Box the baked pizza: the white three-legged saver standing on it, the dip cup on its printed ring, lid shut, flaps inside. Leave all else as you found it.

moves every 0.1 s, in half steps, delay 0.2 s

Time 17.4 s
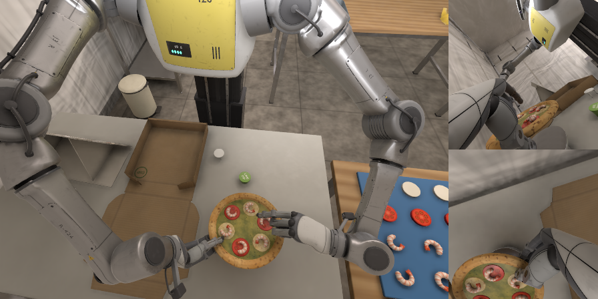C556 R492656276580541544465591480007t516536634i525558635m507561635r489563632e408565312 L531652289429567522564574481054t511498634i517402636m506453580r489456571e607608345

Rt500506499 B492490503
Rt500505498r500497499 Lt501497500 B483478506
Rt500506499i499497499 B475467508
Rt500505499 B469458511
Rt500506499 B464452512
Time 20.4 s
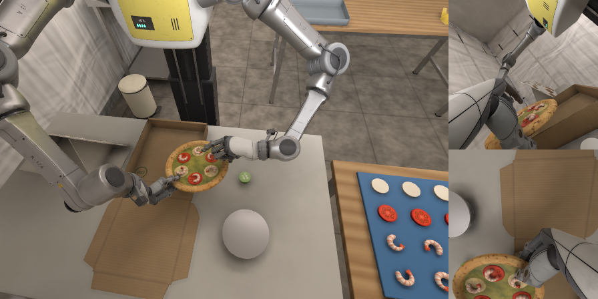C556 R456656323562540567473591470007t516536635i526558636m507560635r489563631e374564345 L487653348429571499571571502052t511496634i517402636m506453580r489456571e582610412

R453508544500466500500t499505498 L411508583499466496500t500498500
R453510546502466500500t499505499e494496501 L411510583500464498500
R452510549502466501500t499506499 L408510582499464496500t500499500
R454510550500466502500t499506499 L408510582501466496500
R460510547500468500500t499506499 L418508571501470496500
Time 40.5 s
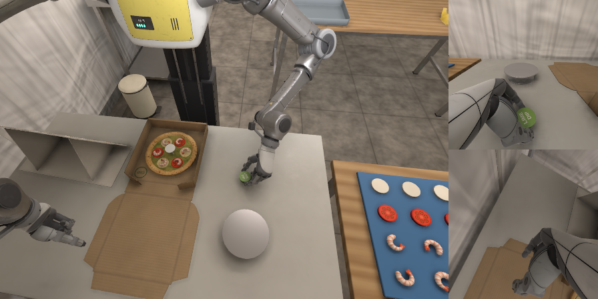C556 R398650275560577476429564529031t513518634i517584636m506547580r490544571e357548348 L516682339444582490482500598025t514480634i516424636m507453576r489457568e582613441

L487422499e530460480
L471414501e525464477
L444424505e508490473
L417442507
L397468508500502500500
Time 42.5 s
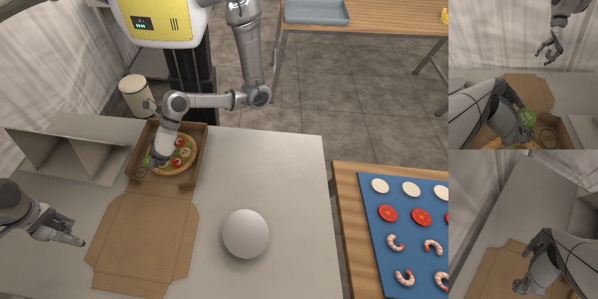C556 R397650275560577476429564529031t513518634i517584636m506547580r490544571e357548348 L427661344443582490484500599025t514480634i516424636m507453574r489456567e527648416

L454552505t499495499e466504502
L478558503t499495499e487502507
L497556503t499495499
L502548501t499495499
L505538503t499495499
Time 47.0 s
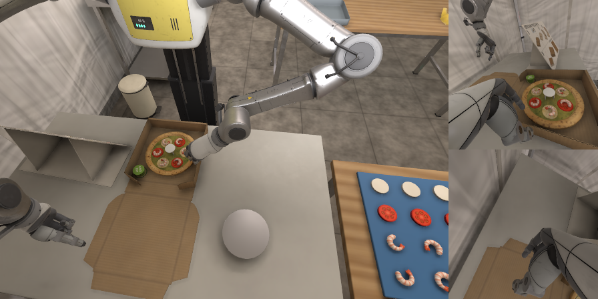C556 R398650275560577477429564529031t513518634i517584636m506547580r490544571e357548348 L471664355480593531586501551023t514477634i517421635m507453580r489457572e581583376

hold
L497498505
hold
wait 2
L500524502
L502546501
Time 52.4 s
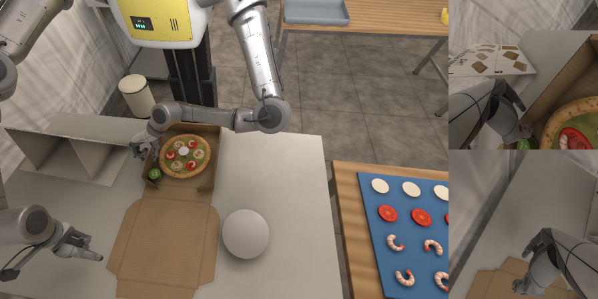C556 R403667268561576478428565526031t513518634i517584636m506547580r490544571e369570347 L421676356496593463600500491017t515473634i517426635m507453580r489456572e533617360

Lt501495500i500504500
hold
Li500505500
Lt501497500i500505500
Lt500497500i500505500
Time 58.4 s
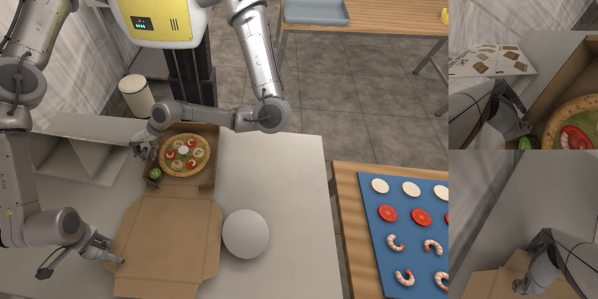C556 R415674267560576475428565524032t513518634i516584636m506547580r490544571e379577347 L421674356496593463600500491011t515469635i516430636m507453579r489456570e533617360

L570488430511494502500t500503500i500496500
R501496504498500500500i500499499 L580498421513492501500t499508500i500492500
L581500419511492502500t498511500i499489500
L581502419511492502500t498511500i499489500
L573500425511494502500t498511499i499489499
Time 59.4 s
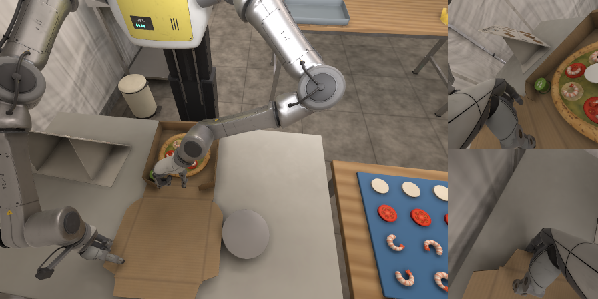C556 R415674267560576474428565524031t513518634i517583635m506547580r490544571e378577347 L451669326497597476600503500048t511493634i516404636m506453581r489457571e556589354

hold
hold
R499498506
R498498507i500498500 L499500502
hold
L499500502
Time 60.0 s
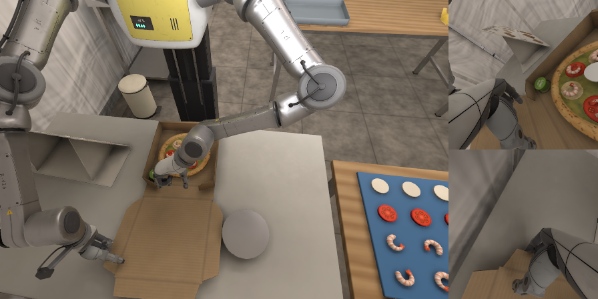C556 R415674267560576474428565524032t513518634i516584636m506547580r490544571e378577347 L451669326497597476600503500053t511497634i516402636m506453581r489457571e557589354

Ri500498499
hold
Li500499500
Lt499505500i501492498m500499505r500500501
Ri500501500 Lt497518497i503482494m499487523r499497516
Lt496532490i506467485m498452540r497471544
Lt496534483i507468482m500423531r495424545
Lt497525484i506474482m501419507r497411523
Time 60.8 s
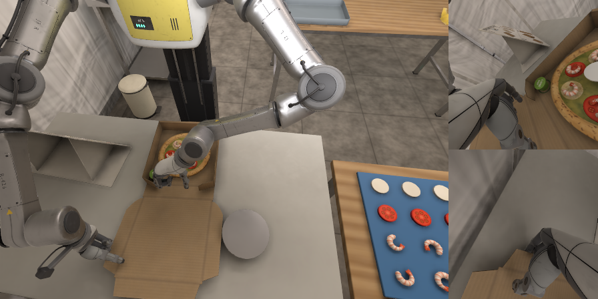C556 R415674268560576474428565524031t513518634i516583635m506547580r490544571e378577347 L451669326497597476600503500063t510503634i517394634m506451588r489457575e557589354

Lt499513490m502447492r502434498
Lr504467487
Lm501493497r503486492
Lt500502497r501492495
Lm500499499
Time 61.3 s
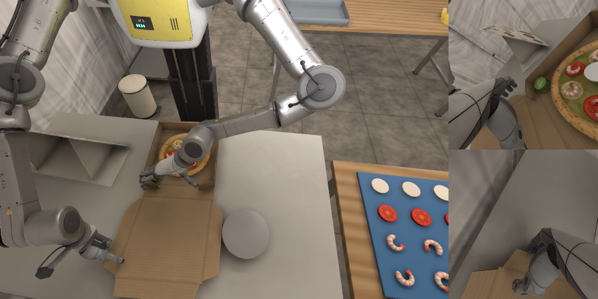C556 R415674268560576474428565524031t513518634i516584635m506547580r490544571e378577347 L451669326497597476600503500103t506537618i525358612m506359614r488364613e557589354

Ri500499501 L499500502
L501516498500494502500
L504538493501490506500
L506552492500490510500
L503554497499492513500
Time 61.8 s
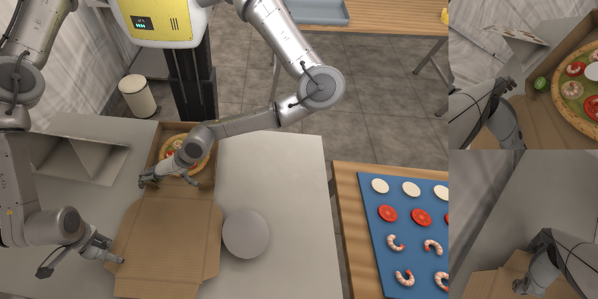C556 R415674268560576474428565524032t513518634i516584636m506547580r490544571e378577347 L451671325497597476600504502103t506539615i525358612m507357612r489357609e557590355

Ri500498499 L502544510499494513500
L504530524498494511500
L502514533498494509500
L501508537498492507500
L501508531498494507500
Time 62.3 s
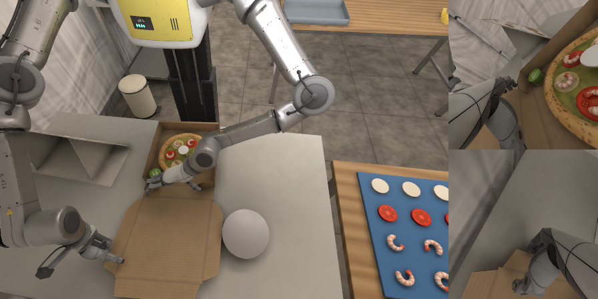C556 R415674267560576474428565524031t513518634i516583635m506547580r490544571e378577347 L452682326489597476599513509103t506539615i525358612m506357612r489357609e558604365

Rt500501500 L501514522500496508500t500501499
R496484507500494500500t500502500i500498500 L500512510500498508500i501500500
R495466512498486499500t500506499i500494499m500500498r500500498
R495452515494482499500t501511499i501489499m500500496r500500497
R498448519492480500500t501513498i502486498r500500497
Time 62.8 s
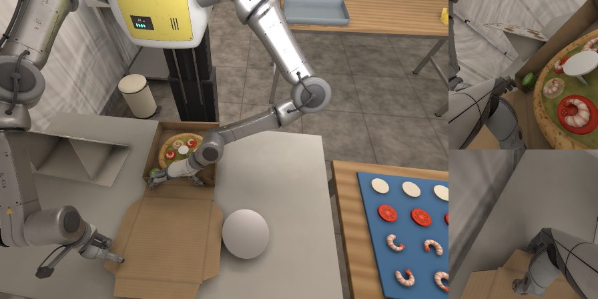C556 R415674268561576475428565523030t513518634i516583635m506547580r490544571e377576347 L452685332484596475597520513103t506540614i524358612m506357612r489357609e561612375

R501444520492480500500t500497501i500502501m500500502r500500502
R503442522492482500500i499506501m500500502
R504444526492482500500i498509501m500500502e477440497
R505446528492482502500i499504500m500500501
R505446530493482504500
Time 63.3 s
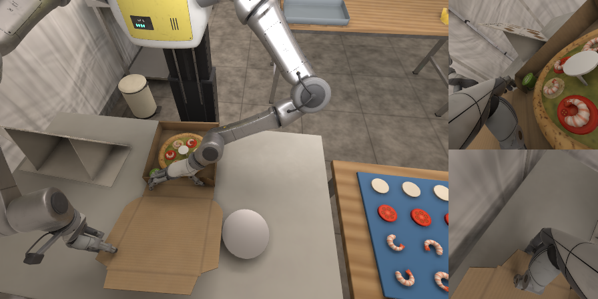C556 R415661272564574480426567506023t514524634i517580635m506547579r490543571e367559346 L452685332484596475597519513103t506540614i525358611m506357612r489357609e561612375

R503446530493482504500 Li501500501
R502448533493482504500i500498500
R502450533493482504500i500497500
R502466524495488503500i500496500 L499484504500500500500
R501484512i500495500 L499462504500502498500
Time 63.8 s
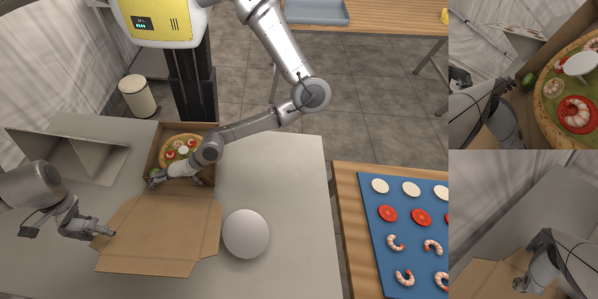C556 R416648279565574484424564489029t514520634i516585635m506547580r490544572e362542347 L452685332484596475597519513103t506540614i525357612m506357612r489357609e561612375

R501486514499494502500 L499440502500502498500
R499472523497490503500i500496500 L503432503501502496500
R500464533495488505500 L513428509501502494500i499500499e521438468
R501464537494488508500i500496500e492468510 L526428514e530434478
R503464536494486508500 L543428516e544428494
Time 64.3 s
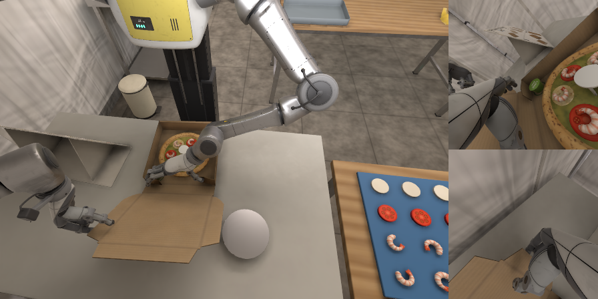C556 R416641284565575487424562480028t514520634i516582636m506547580r490544572e361533349 L452675332486596475598517512103t506539614i526358612m506357612r489357609e564605371

R502466534493486506500 L558430519
R502476524e493484506 L558440519
R501490512499496502500e494502501 L547454515
R499498504 L527474508
Ri501497499
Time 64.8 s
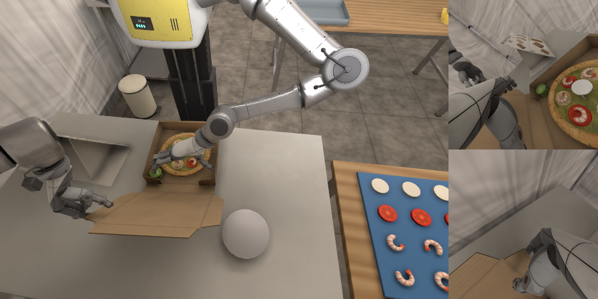C556 R417634292562578489424557469027t514520634i516581636m506547580r490544572e359523352 L464657336488596475598515511103t506539614i525358611m506357612r489357609e575588371

L499498502
hold
hold
Ri500499500 Lt500499501i500501502m500501500
Lt500495505i497506508m499514505r500508504
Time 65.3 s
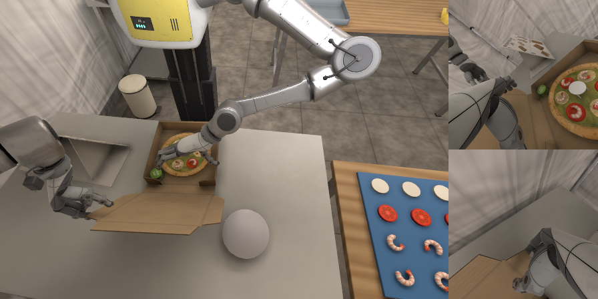C556 R417634292562578490424556468027t514520634i517580635m506547580r490544572e359524352 L467654337488596476598515511103t506539614i525358611m506357612r489357609e578583373

Ri499500500 Lt501486512i494516516m498556507r498544513
Lt502476515i493526519m499584484r499585495
Lt503478513i495524515m501575467r500586467
Lt502484508i497516508m501541465r501554456
Lm501513481
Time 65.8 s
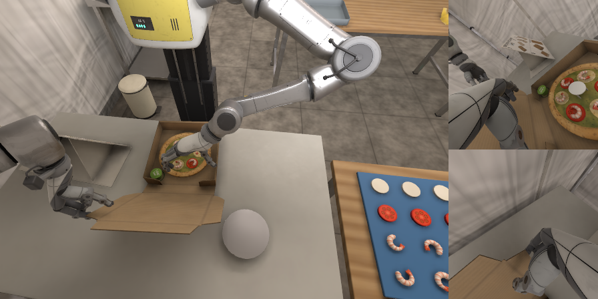C556 R417634292562578490424556468027t514520634i516580635m506547580r490544572e359524352 L467654337488596476598515511103t507527625i519371626m505411619r487402621e578583373

Lm501502493r501503489
Lm501501495r501501493
Ri499500500 L507494496496504501500t501496501i500503501m500501497
L524482482491512506500t501493501i500507501
L541472465486518512500t501491501i500510501
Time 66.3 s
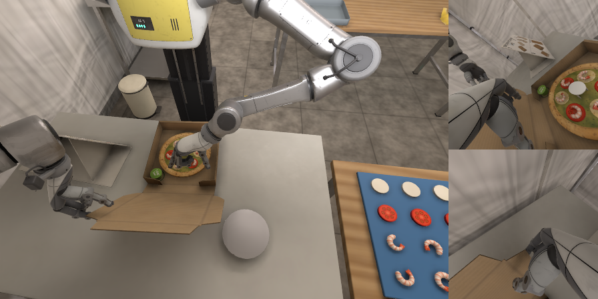C556 R417634292562578490424556468027t514520634i516580635m506547580r490544572e359524352 L467654337488596476598515511075t509511633i516387634m507452582r489456576e578583373

L555464454481524517500t502490500i500510500r500500499
L562462448478526520500t502490500i500510500
Ri500499500 L565460445478528520500t502490500i500510500
L565460445480528519500t502490500i500511500
Ri501499500 L565458445479528517500t502490500i500511500
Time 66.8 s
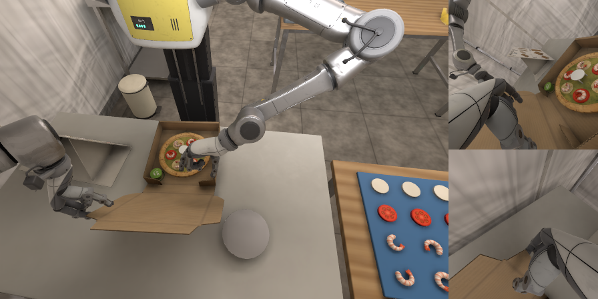C556 R417634292562578490424556468028t514520634i516581635m506547580r490544572e359524352 L477647327473590467596526492054t511497634i516401635m506453580r489456571e584568375

L563460446479528517500t502491500i500505500
L563460446478528518500t501497500i500504500
L563462446478528520500t500498500i500502500
L563462446480528519500t499503500i500501500
L546476444481526517500t500496500i500506500m500500499r500500499
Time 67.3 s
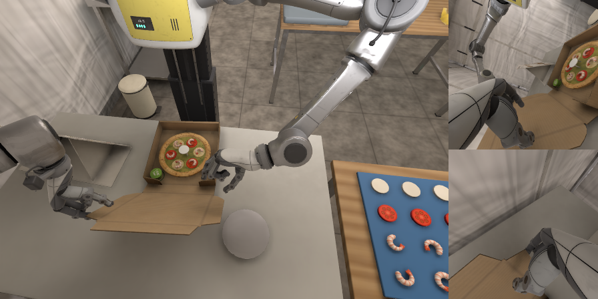C556 R417634292562578490424556468028t514520634i517581635m506547580r490544572e359524352 L493636312449576460585537463034t513484634i516414635m506453580r489456571e584553373

Ri499498500 L513500441484520512500t500501500i500501500m501500500r500501500
L481524447490514509500t500498500m501500500
L461536458m500500501r500500501
R499498504498500500500 L453532474t500498500
R502498510494500501500e503504497 L452520489t500497500i500504500m499500499r500499500
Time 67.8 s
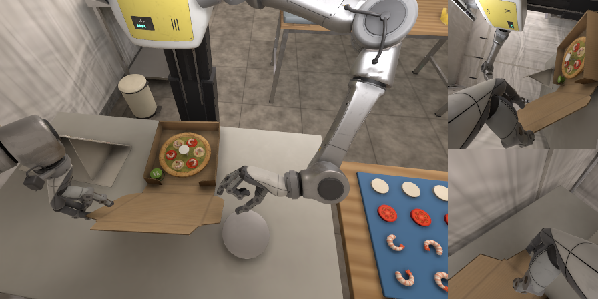C556 R417634292561578490423556468028t514520634i516582636m506547580r490544572e359523352 L501633298432562462570541442033t513484634i516417635m507453580r489457571e577559364

R507496513492500500500e505504497 L456508496t500499500i500501500m500500499
R509496512490500500500e509504496 L457504500t500499500i500501500
R508498508493504506500t500501500i500498500e521498495 L463502499499494496500t500494499i500505499m500500499r500500499
R505500505496514511500e538500489 L473500500499482488500t500498500i500501500m500500501r500501500
R505502503500524516500i500497500 L486498503499472480500t500499500i500501500
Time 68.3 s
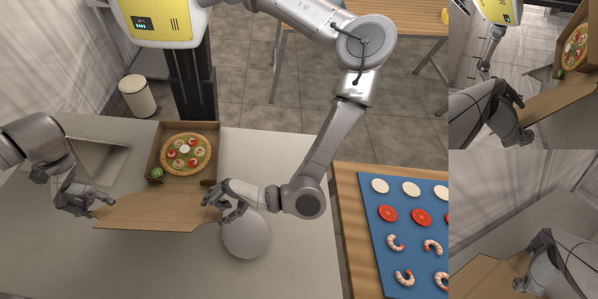C556 R418634293561578486423554465028t514520634i516581636m506547580r490544572e360522352 L490638293431562462570541441030t513482634i516418635m507453580r489456571e571565358

R505500503500528518500t500501500 L492496508498468476500t500495500i500504500m500500499r500500499
R505498503500528518500t500502500e556506486 L492494508498468476500t501488498i501511498m500500496r500500497
R504500501500528518500e544522485 L489494507499468478500t501481496i502518496
R504500499500528518500 L487496505499468478500t501480496i502519496m500500497r500500497
R504500501501528520500i500496500 L487498505499470478500t501481496i502519495m500500497r500500497
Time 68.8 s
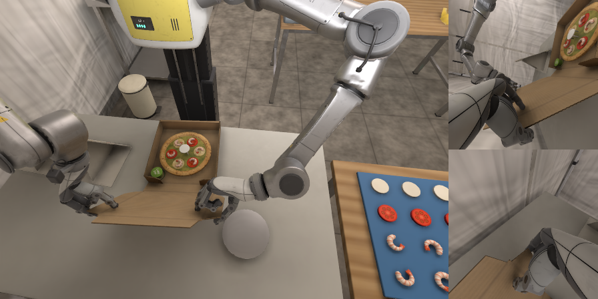C556 R419634293547585475412543480026t514522634i516581636m506547580r490544572e372520349 L487639292452571449586528458025t514479634i517421635m507453578r489457570e576560363

R507498504501530520500i500494499 L489498505498468476500t500485497i501513497m500500497r500500497
R510496508501532522500i500493499 L488498509498468476500t500493499i500504499m500500497r500499497
R513494509502532524500t500499500i500492499 L487496513499470478500t499496500i499498501
R511494510502532526500t500499499 L485494514499470478500t499500500i499493502m500500502r500500502
R508494508501528522500i500493499 L486494510498474482500t499504501i498487503r500501506
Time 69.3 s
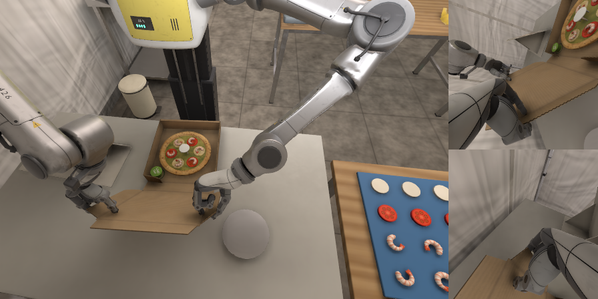C556 R419635292525591467404528503026t514523634i516582636m506547580r490544572e384523347 L486639292482577439598510483008t515469632i518437632m507453573r489457565e579561367

R505496505i500493499 Lt499505501i498485504m500502505
Rt500502500i500495499r500500499 L491494506499494496500t499503501i498486503m500501504r500500504
Rt500506500i500493499m500500498r500500497 Li499487502
Rt500510499i500490498m500500496 L495496503i499489501m500499502
Rt500509499r500500497 Lt501496500i499492501m500499502
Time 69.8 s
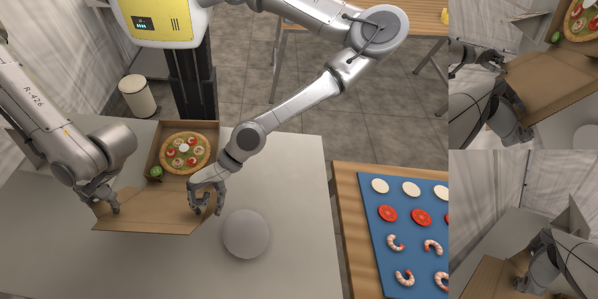C556 R420634293507593465403515519025t514523633i517580635m506547580r490544572e395526346 L486638294501578437600498499022t514480634i517427635m507455577r489457570e579565367

Rt500506499i500491499m500500497r500500497 Lt501495500i499494501
Rt499501500i500495500m500500497r500500497 Lt501494499i500496500
R501498504501504504500t499499500i500497500 L495498503t501490498i500505499
R502498508502508508500t499497500i500497500m501500500r500500501 L489500505501494494500t501484497i501512498m500500497r500500497
R502500510503512514500t499498501i499499500m500500506r500500505e521538493 L485500508502490491500t502477495i502520496
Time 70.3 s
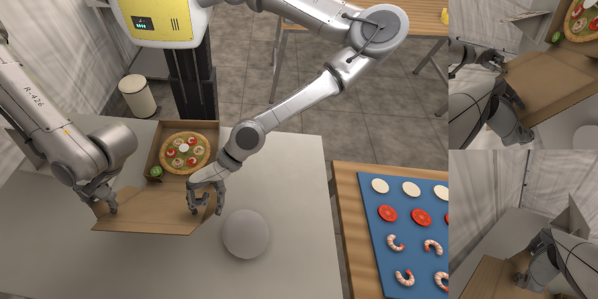C556 R420634293507593465403515520017t515529633i517579635m506547575r490544567e395526346 L486638294501578437600498499028t513481635i516420636m507453580r489457571e579565367

R505502511506514515500t500504500i500493499m500500505r500500504e516552490 L483500508504486489500t502476495i502519496m500500496r500500497
R504502509506516515500t500509498i501485497m500501500r500501499e519554491 L482498510504486489500t502477495i502513497m500500497r500500497
R504500509506514515500t501515496i502476495m500500496r500500497e525548494 L478496511503484487500t501482496m500500497r500500497
R507500511505510513500t501514496r500500497e522540497 L478496511503484485500t500489498i500500501m500500497r500500497
R509496512503504512500t500510497i502481495m500500497r500500497e520530497 L478496509500482484500t500492498i499496501m500500497r500499497e467514467
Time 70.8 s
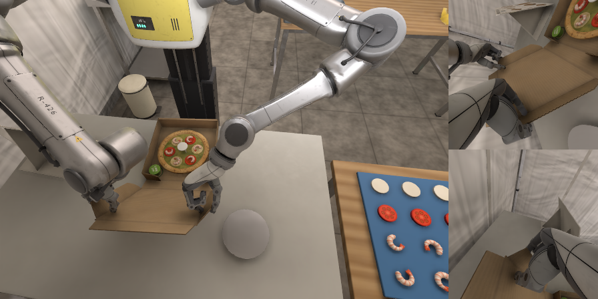C556 R420635294495595468404504529015t516533633i517581635m507547578r490544569e397532345 L485639295512579439599491508006t516469633i518439632m507453575r489457567e576565363

R511496512502502510500t499502500i501487497m500500497r500500497e518526500 L478496509498480484500t499505502i497488504m500500507r500500506
R511496512502502508500t498501500i501486496m500500497r500500497 L477496508498478484500t499499500i498494502m500500506r500500505
R511494510503500505500t498498501i500491498m500500497r500501497 L479496505498478484500t500493499i500501501m500499501r500500502
R511496512502492501500t498501500i501488497m500500497r500501497 L481496505499484486500t501485497i501508498m500500496r500500497
R509496510502484500500t498498501i501492498m500500497r500501497e498498500 L482496504500490490500t501488498i501504499r500500497
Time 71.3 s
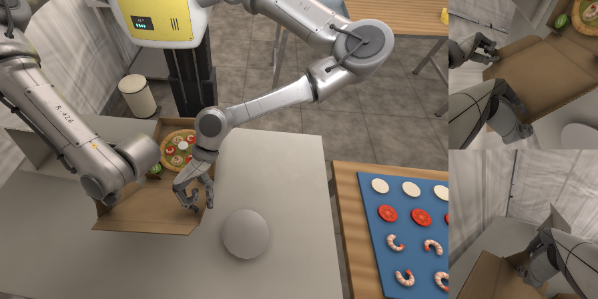C556 R420635296484594471406494533000t518546630i518569634m507547572r490544564e401538345 L482638296532576443595478524015t514475635i517433634m507454578r489457569e569568357

R509494510503478497500t498502499i501488496m500501497r499501498e487496499 L487496505501492494500t501489498i500502499m500500497r500500497
R507494511503476495500t498499500i501492498r499501498e484488500 L489498505501494496500t500493499i499498501m500500497r500499497
R507494511503476495500t498502499i501489497m500502499r500502499e490484500 L488498503499494496500t501489498i500501500m500500497
R509496510503478495500t499503499i502487496 L488498503499496496500t501488497m500500497r500499497
Rt499508498i502482494 L490498502499498496500t501495500i499493502m499500506r500501506
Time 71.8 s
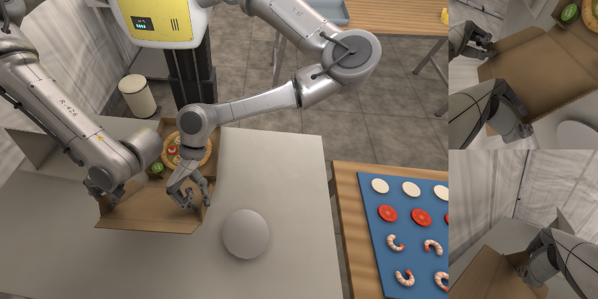C556 R422634297489595471402494520000t518546630i517569634m507548568r489546560e399536345 L480638297543573447590471533010t515472634i518439633m507453573r489456565e562569352

Rt499507498 Lt501494499r500501506
Rt498501500i501487496m500500499 Lt502492500r500501506
Rt498501500i502486496 L492496502t502488498r500500504
R503496505t498502499i502485495 Lt502486498m500500503
Rt499504499i502483495m500500501 Lt502485497i499498500
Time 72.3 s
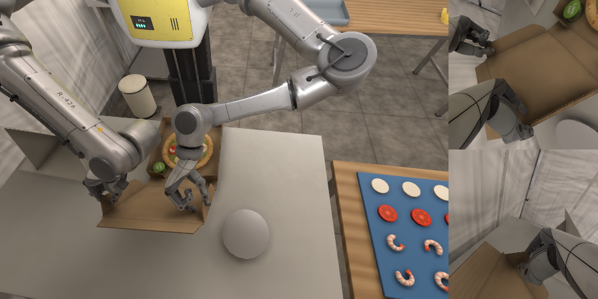C556 R423634298493595471401496510000t519551629i517567634m507549567r489547560e398533345 L480638297546572448588469535016t514476635i517433635m507454577r489457569e561570350

Rt499504499i502483494 Lt503484497
Rt499504499 Lt503484497i499497501m500499501
Rt499504499i503483494 Lt503483496
Rt499504498 Lt503483496
Rt499504498 Lt503483496i499498500
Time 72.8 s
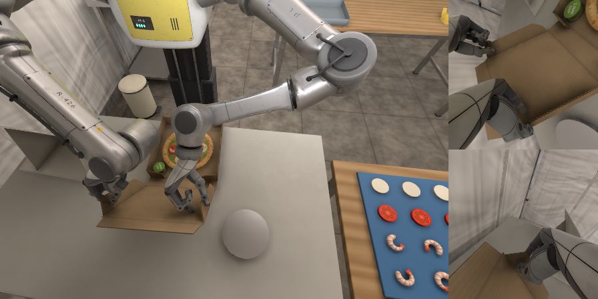C556 R422634298493595471401496510000t519551629i517566634m507549567r489547560e398533345 L480638297546572448588469535014t515473635i516432635m507454580r489457572e560570350

Rt499504498 Lt503483496
Rt499503499 Lt503483495i499497500
Rt499503499 Lt503483495
Rt499503499 Lt503483495
Rt499504499
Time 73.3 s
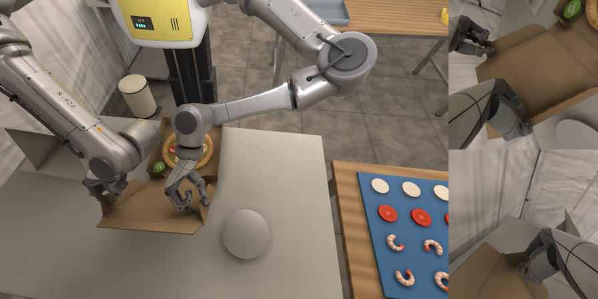C556 R423634298493595471401496510000t519552629i517566634m507549568r489547560e398533345 L480638297546572448588469535011t515470635i516431635m507453580r489457572e561570350

Rt499504498
R503496503500498498500t498502499i502484495
R499496502500490492500t498498500i502487496 L497496505501506506500
R495496503502482483500t498499500 L504496507503514512500t503486495i500497500
R490494502501476479500t498501499i502485495 L508496508501518514500
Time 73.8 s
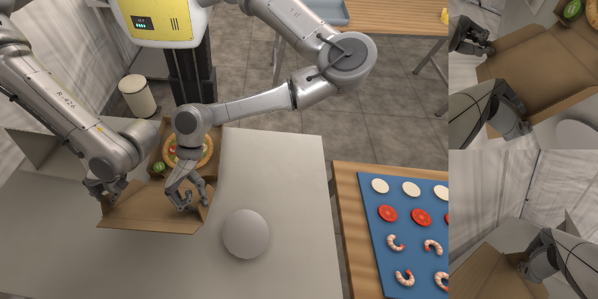C556 R422634298493595471401496510000t519552629i517567635m507549568r489547560e397533345 L480638297546572448588469535009t516468634i516431635m507453580r489457572e560570350

R488494503501474477500t498504498i502484494 L511496510501518514500t502489496i500499500
R488494501501474477500t499505498 L513498509503518514500t502492497
R488494501503474477500t499508497i503483494 L512498507504518516500t501494498
R487494499501474479500t499508497 L512500507504518516500t501496499
R485494499501474479500t499508497 L514500507502518516500t501498499i500499500
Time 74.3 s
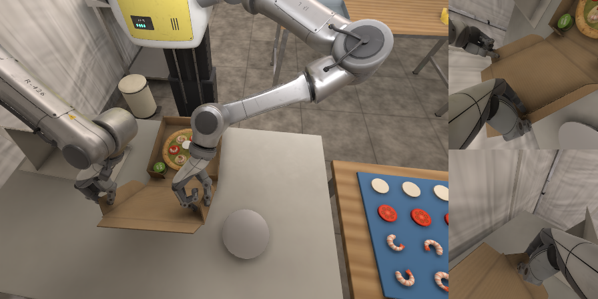C556 R421634298515595472401512490000t519550630i517565634m507549568r489547560e384527346 L483638297531577444595477522006t516464633i516429635m507453580r489457572e569567357

R485494499501476479500t499509497 L514500507501520514500t500499500
R486494501501476479500t500510496 L514498509501518514500t500500499
R487494505498482484500t500510496i503484494 L510484524499518515500t500504500i500496500
R491494513495488489500t500510496i503483494 L506468544497516513500t500502500i500499500
R496492517494492493500t500510496 L505458554495514514500t499506501i500496500
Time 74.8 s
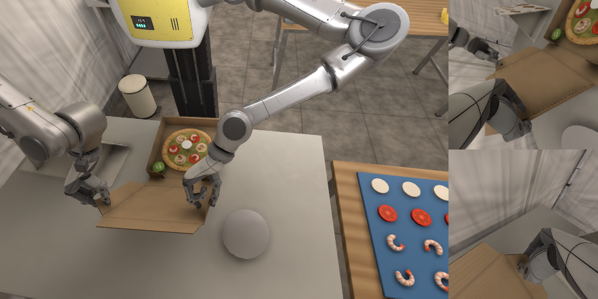C556 R419633297537591479410530469000t519550630i517564634m507549568r489547560e367525349 L486638299512581442599489506009t516465633i517428635m507453580r489457572e577563365

R498490517495492495500t500511496 L503458555495512515500i499499500
R498490517495494497500t500511495 L494464536499498521500t499507501i500495500
R496490517496498499500t500511495 L483470516502484526500t499503501i499499500
R498488517496498501500t500512495i502482493 L475474506505476530500t499505500i500497500
R500488518497498503500t500511495 L472474505505472530500t500501500i500499500
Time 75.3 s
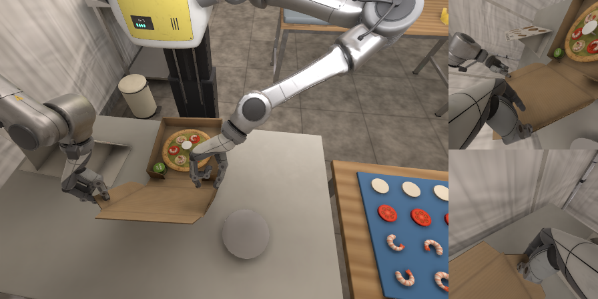C556 R419632300545587479415534460000t519550631i518564635m507549568r489547560e361523351 L486629309495580440600504497018t515473634i516424635m507453580r489457572e586560376

R500486518t500511495 L475472506505472530500t500503500i500498500
R499486521497500503500t500512495 L475472508503474530500t500501500i500499500
R499488521497498503500t500512495e511488502 L475474508503474530500t500502500i500498500
R501490520497498505500t500512495 L473476508504474532500t500501500i500499500
R501488520t500512495 L475474506504474532500t500501500i500499500
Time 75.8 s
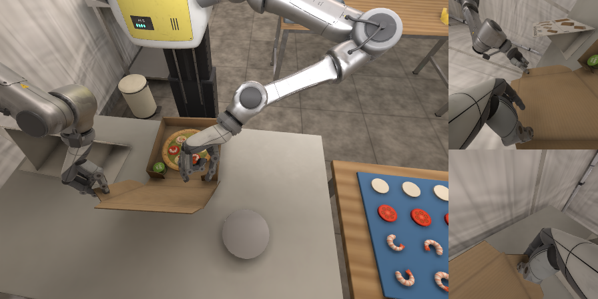C556 R418629304544587476415531458000t519550631i517564635m507549568r489547560e361520352 L480622311488581442594528520024t514477634i516421636m507453580r489457572e587575383

R500488518499500502500t500512494 L477474506504474532500t500501500i500499500
R498490519497498503500t500512494 L477476506504476532500t500501500
R499490521497498503500t500512494 L475478506504476534500t500501500e464588523
R499490521497498503500t500512495 L475478506504476534500t500501500i500499500
R501490520t500512495 L475476506504476532500t500501500
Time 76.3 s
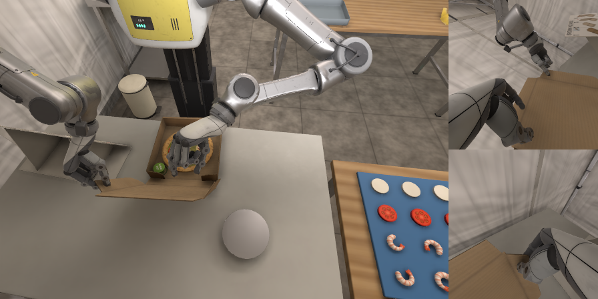C556 R419627308541587475415528456000t519550631i517564635m507549568r489547560e363516353 L474616312478578442576551540026t514479634i517419636m507453580r489457572e583596389

R501490520497500503500t500512495 L475476506504478532500t500501500
R499490521497500505500t500512494 L474478504504478534500t500501500i500499500
R499490521t500512494 L474478504504478534500t500501500
R501490520499498502500t500512494 L475478506504478534500t500501500
R501490520497498503500t500512495 L473478507504480534500t500501500i500499500
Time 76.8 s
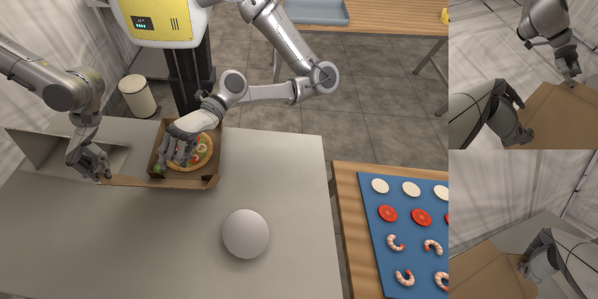C556 R419625313539588472414524454000t519550631i517564635m507549568r489547560e365514353 L467610313467573440548568556028t514480634i517418636m507453580r489457572e570618395

R499492523497498503500t500512495 L472478505504480534500t500501500
R499492521497500503500t500512495i503482494 L474480504504480534500t500501500e411562525
R501492520497500503500t500512494 L477480506504482534500t500501500e413554525
R501494514499500502500t500512494 L485486506503488522500
Rt500513494
